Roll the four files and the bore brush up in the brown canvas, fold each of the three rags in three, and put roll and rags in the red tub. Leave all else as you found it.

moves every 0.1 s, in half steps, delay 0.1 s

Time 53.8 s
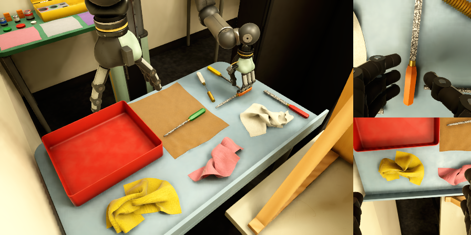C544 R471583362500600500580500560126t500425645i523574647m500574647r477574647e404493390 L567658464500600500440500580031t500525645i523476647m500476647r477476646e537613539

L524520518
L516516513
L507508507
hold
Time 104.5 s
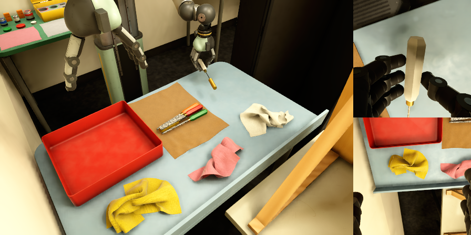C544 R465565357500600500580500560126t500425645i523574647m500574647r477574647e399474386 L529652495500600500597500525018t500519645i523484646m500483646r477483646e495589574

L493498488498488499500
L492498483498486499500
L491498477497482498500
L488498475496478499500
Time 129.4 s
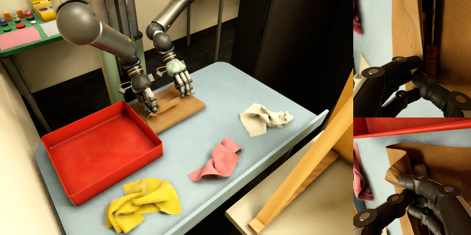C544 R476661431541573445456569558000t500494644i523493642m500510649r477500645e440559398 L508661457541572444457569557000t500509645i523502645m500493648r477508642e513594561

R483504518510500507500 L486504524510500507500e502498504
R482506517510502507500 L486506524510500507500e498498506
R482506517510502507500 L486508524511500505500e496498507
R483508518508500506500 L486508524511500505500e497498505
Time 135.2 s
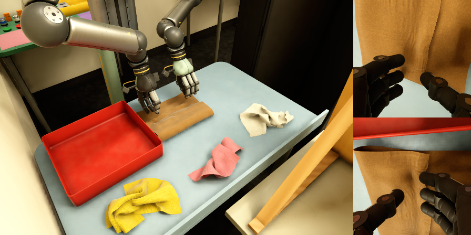C544 R477658429522593471444537575020t500480645i523518647m500518647r477518647e423556390 L510659455523593470445538574022t500520645i523481646m500481646r477481646e518595553

R507478493509500508500t500495500i500504500m500505500r500505500 L508478491510500507500t500505500i500495500m500495500r500495500
R508480491510500507500t500499500i500501500m500501500r500501500 L506480492509500508500t500502500i500498500m500498500r500498500
R507484490508500506500t500496500i500504500m500504500r500504500 L507484490509500508500t500505500i500496500m500496500r500496500
R506490492507500507500t500499500i500501500m500501500r500501500 L507488490508500506500t500502500i500499500m500499500r500499500
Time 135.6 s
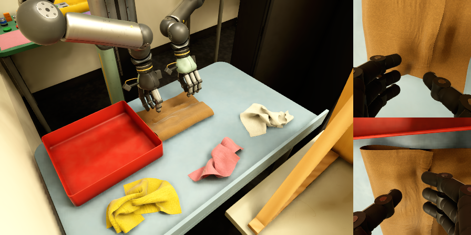C544 R478654427517596476442529576025t500478645i523521647m500521647r477521647e423553389 L512655453518595476443530576028t500523645i523478646m500477646r477477646e520595549

R507494493507500507500t500495500i500504500m500504500r500504500 L507494490508500506500t500505500i500495500m500496500r500496500
R509496489507500504500t500499500i500501500m500501500r500501500 L509498489508500506500t500502500i500498500m500498500r500498500
R509500487507500504500t500496500i500504500m500504500r500504500 L509500489507500504500t500505500i500495500m500495500r500495500
R510500485508500506500t500499500i500501500m500501500r500501500 L509498487507500504500t500502500i500499500m500498500r500498500
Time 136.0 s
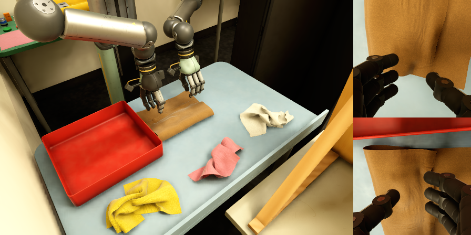C544 R480653424512598483441521578032t500474645i523524647m500524647r477524647e424551388 L514653451513598483442521578036t500528645i523474647m500474646r477474647e517597545

R513498484508500506500t500496500i500504500m500504500r500504500 L512498486508500506500t500505500i500496500m500496500r500496500
R513498484506500506500t500499500i500501500m500501500r500501500 L513498484508500506500t500502500i500499500m500499500r500499500
R513498484506500506500t500496500i500504500m500504500r500504500 L513498484507500504500t500505500i500495500m500496500r500496500
R514498483507500504500t500499500i500501500m500501500r500501500 L514498483506498506500t500501500i500498500m500498500r500498500
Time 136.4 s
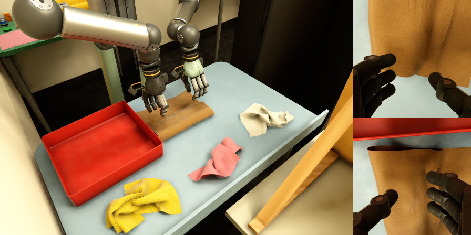C544 R482653421508599488440514579037t500472645i523527647m500527647r477527647e425549387 L516653447509599489441514580043t500531645i523471647m500470646r477470647e514598540

R513498484507500504500t500496500i500504500m500504500r500504500 L513498484506500506500t500504500i500495500m500495500r500495500
R510498485507500504500t500499500i500501500m500501500r500501500 L510498485505500503500t500502500i500499500m500498500r500498500
R510498485505500503500t500496500i500504500m500504500r500504500 L510498485505500503500t500505500i500496500m500496500r500496500
R510498488505500503500t500499500i500501500m500501500r500501500 L510498488505500503500t500502500i500499500m500499500r500499500
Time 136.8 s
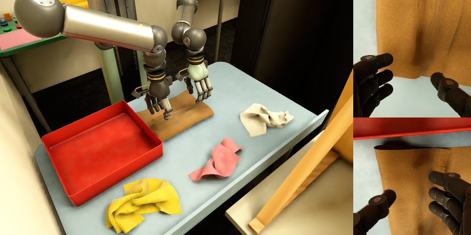C544 R485653417505600493440508580042t500469645i523529647m500530647r477530647e426548387 L519653444505600493440508580050t500534645i523467647m500467646r477467647e512598534

R509500489505500503500t500496500i500504500m500504500r500504500 L507498490505500503500t500505500i500495500m500496500r500496500
R508500491503500502500t500499500i500501500m500501500r500501500 L508498491503500502500t500502500i500498500m500498500r500498500
R506498494t500496500i500504500m500504500r500504500 L506498494t500505500i500495500m500495500r500495500
R503498499502500501500t500493500i500506500m500506500r500506500 L501498498t500507500i500493500m500493500r500493500
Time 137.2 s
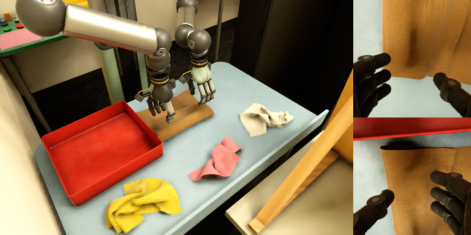C544 R487653414502600497440504580047t500467645i523532647m500532647r477532647e427547387 L521653441503600497440504580056t500538645i523464647m500464646r477464647e511598529

R500498500t500490500i500510500m500509500r500509500 L500498500t500510500i500490500m500490500r500490500
Rt500488500i500511500m500511500r500511500 Lt500511500i500489500m500489500r500489500
Rt500487500i500512500m500512500r500512500 Lt500512500i500489500m500488500r500488500
Rt500487500i500512500m500512500r500512500 Lt500512500i500489500m500488500r500488500
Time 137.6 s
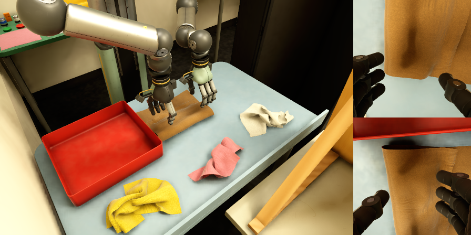C544 R488653414502600498440503580064t500459645i523541647m500540647r477541647e428547387 L521653440503600497440504580074t500546645i523454647m500455646r477455647e511598528

Rt500487500i500512500m500512500r500512500 Lt500513500i500488500m500488500r500488500
Rt500487500i500512500m500512500r500512500 Lt500512500i500490500m500491500r500491500
Rt500488499i500510499m500511499r500511499 Lt500508500m500494500
hold
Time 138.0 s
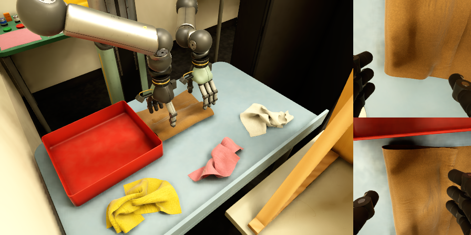C544 R488653414502600498440503580089t500446646i523553647m500553647r477553647e428547387 L521653440503600497440504580099t500558645i523442647m500442647r477442647e511598528

hold
Rt500498500i500502500m500501500
hold
hold
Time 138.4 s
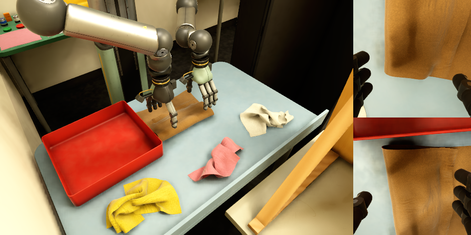C544 R488653414502600498440503580107t500437645i523561646m500562646r477562646e428547387 L521653440503600497440504580108t500564645i523438647m500438647r477439647e511598528

R497502508 L496504507502500501500
R493508514 L492510512
R488516521501500503500 L486516517503500502500
R483522525 L481522521503500502500
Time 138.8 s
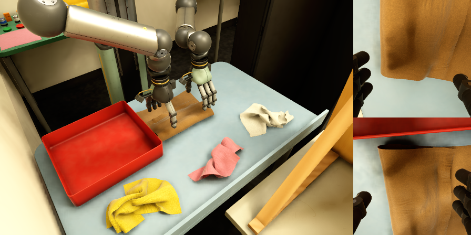C544 R487654416502600498440503580108t500436645i523562646m500562646r477562646e428548387 L520655442502600498440503580109t500564645i523438647m500438647r477439647e510598529

R482524527502500501500 L482526519503500502500
R486522522502500501500 L486524517
R491520513502500501500 L491520513502500501500
R496516507 L496516507
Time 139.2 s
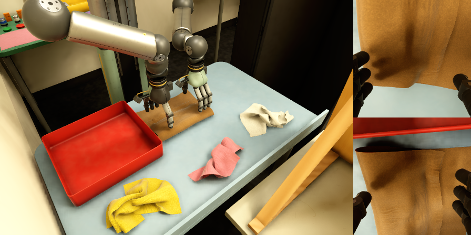C544 R484659420500600499440501580108t500436645i523562646m500562646r477562646e428551389 L517660445500600500440500580109t500564645i523438647m500438647r477439647e507598531

R498512503 L498512503
R498512503 L498510503
R498510503 L498508503
L499506502
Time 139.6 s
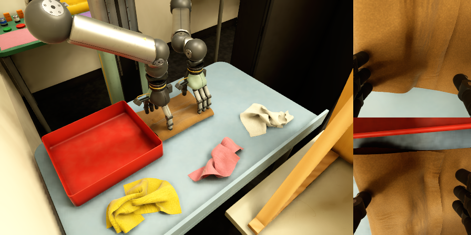C544 R483663421500600499440500580108t500436645i523562646m500562646r477562646e428553390 L516663446500600500440500580109t500564645i523438647m500438647r477439647e504598531

R501502503 L501506503
hold
Li500501500
L499502502502500501500
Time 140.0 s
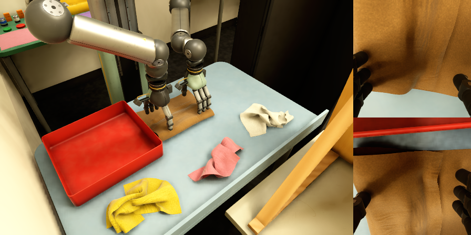C544 R483663421500600499440501580108t500436645i523562646m500562646r477562646e428553390 L516664446500600500440501580109t500564645i523437646m500438647r477439647e503598531

Rt500501500
R500500500 L502502501
R502500497 L504502498
R504502493 L507502493i500501501
R508502491 L509504489i500501501
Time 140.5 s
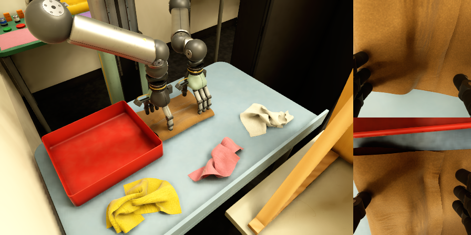C544 R484663421500600499440501580108t500436645i523562646m500562646r477562646e428553390 L517664446500600499440501580109t500564645i523438646m500438647r477439647e503598531

R512502486 L510504488i500501501
R511504483 L512504486
R511504483 L512504486
R510504485 L510504485m500501500
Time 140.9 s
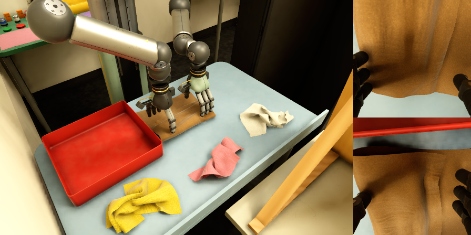C544 R486663418500600499440501580107t500436645i523562646m500562646r477562646e429553390 L519664443500600500440500580109t500564645i523437646m500437647r477439647e503598528

R509504487 L510502485
R510502488 L510502488
R510502488 L510504488i500499500
R510504488 L510504488
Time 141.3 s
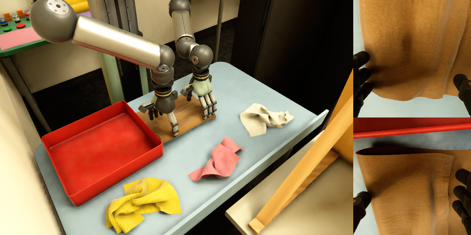C544 R489665414500600499440500580107t500437645i523562646m500562646r477562646e430553391 L522665439500600501440499580109t500564645i523439647m500438647r477439647e503598524

R510506488 L510504488
R509506489 L509506489t500499500
R508506491 L508506491
R507506493 L507506493
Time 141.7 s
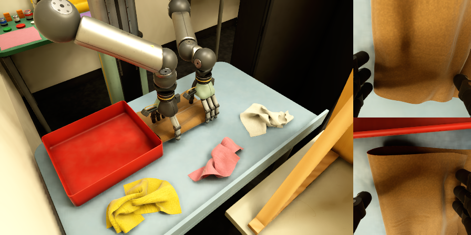C544 R491666411500600500440500580107t500437645i523562646m500562646r477562646e432553391 L524667436500600501440499580108t500564645i523438647m500438647r477439647e502597520

R504506493 L504506493
R503506495 L504504493
R503504495 L505504496
R504502498 L504504498
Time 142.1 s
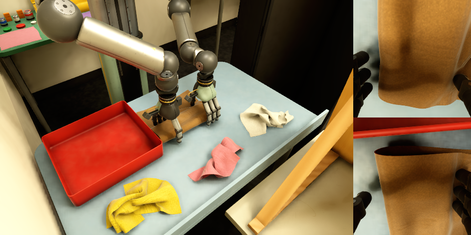C544 R492668409500600499440500580107t500437645i523562646m500562646r477562646e433554392 L525668434500600501440499580108t500564645i523438647m500438647r477439647e502597517

L501502498
hold
hold
hold
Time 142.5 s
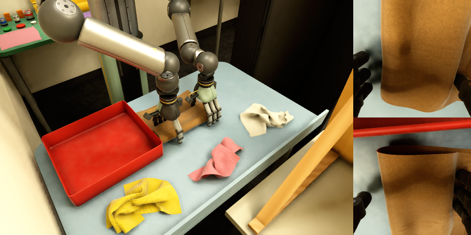C544 R493668409500600499440500580107t500437645i523562646m500562646r477562646e434554392 L525669434500600501440499580108t500564645i523438647m500438647r477439647e502597517

hold
hold
hold
hold
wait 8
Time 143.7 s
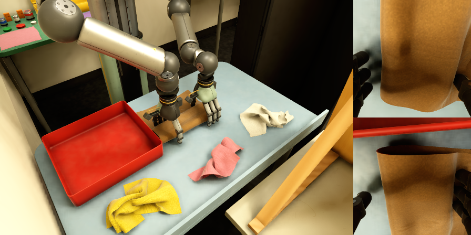C544 R492668409500600499440500580107t500437645i523562646m500562646r477562646e434554392 L525669434500600501440500580108t500564645i523438647m500438647r477439647e502597517

hold
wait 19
Ri500499500m500499500r500499500
Lt500497500i500503500m500502500r500502500
R500500500t500504501i500497501m500497501r500497501 L502498501i500501500r500501500
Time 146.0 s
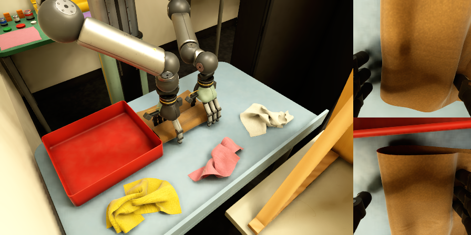C544 R492668409500600499440500580107t500436645i523562646m500562646r477562646e434554392 L525669434500600501440500580108t500564645i523438647m500438647r477439647e502597517

Rt500502500i500498500m500498500r500497500 Lt500493501i500502500m500504500r500503500
Lt500499500m500501500r500501500
Rt500506501i500497501m500497501r500496501 Lt500498500m500502500r500501500
Rt500500499i500499500m500499500r500499500 Lt500494501i500504501m500504501r500503501
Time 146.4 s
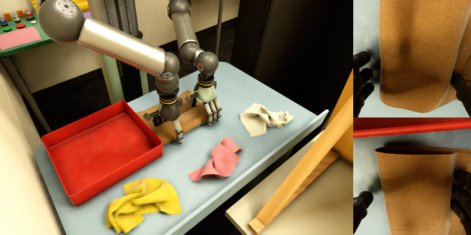C544 R493668409500600499440500580103t500439645i523560647m500559647r477559646e434554392 L526669434500600501440499580102t500560645i523440647m500441647r477441647e502597516

R500498500t500503500i500497500m500497500r500498500 Lt500499500i500502500m500502500r500502500
R501498498t500501500i500499500m500499500 L501498498i500500499r500501500
R504498498t500505501i500497500m500497500r500496500 L502498497t500497500i500501500m500502500r500502500
R504498498t500501500r500497500 L502498497t500498500i500501500
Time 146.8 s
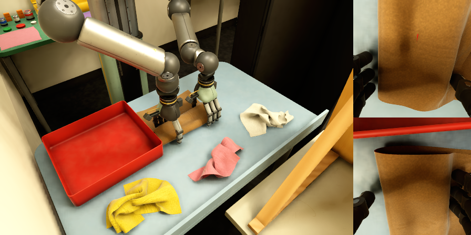C544 R493668408500600499440500580098t500441645i523558647m500557647r477557647e434554392 L526669433500600501440499580099t500560645i523442647m500443647r477443647e502597516

R504498498t500503500i500496500m500496500r500495500 L504498498t500496500i500504500m500504500r500503500
R502496497t500503499i500496500m500496500r500495500 L504498498t500496500m500504500r500503500
R502496497i500496500m500496500r500495500 L502498497i500504500m500504500r500503500
R502498497t500503500i500496500m500495500r500495500 L502498497t500497500i500504500m500504500r500504500
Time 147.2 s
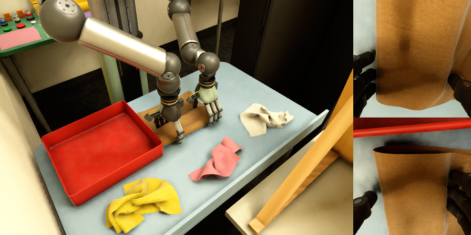C544 R494668407500600499440500580090t500445645i523554647m500553647r477553646e434554392 L527669432500600501440499580092t500557645i523445647m500447647r477445647e502597515

R504498498t500505500i500495500m500495500r500495500 L504498498t500497500i500504500m500505500
R504498498t500503500i500495500m500495500r500494500 L504498498t500496500i500504500r500504500
R501498498t500506500i500495500m500495500r500494500 Li500504500m500505500r500504500
R501498498t500508500i500495500m500495500r500494500 L500498500t500496500i500505500m500505500
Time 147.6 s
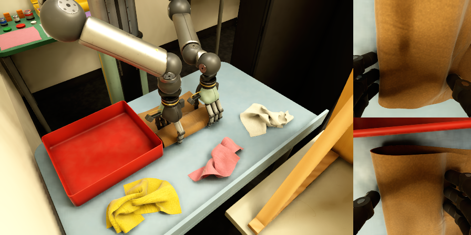C544 R494668406500600499440500580082t500448645i523549647m500548647r477548646e435553393 L527669431500600500440500580086t500555645i523449647m500451647r477449647e502596514

Rt500510500i500495500m500495500r500494500 L501498498t500493500r500504500
R503496499i500495500m500495500 L501498498t500495500i500505500m500505500r500504500
Rt500496500i500495500m500495500r500495500 Lt500499500m500505500r500504500
R501496498i500495500m500495500r500495500 L502496501i500505500r500504500
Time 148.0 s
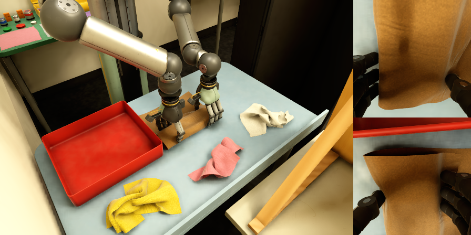C544 R495668406500600499440500580071t500456645i523544647m500544647r477545646e435553393 L528668431500600501440499580083t500553645i523452647m500453647r477453647e503596513

Ri500495500m500495500r500495500 L503496499i500505500m500505500r500504500
R503498499i500495500m500495500r500495500 Li500505500m500505500r500504500
R502498501i500495500m500495500r500495500 L500498500i500505500m500505500r500504500
Rm500495500r500495500 Li500505500m500505500r500505500
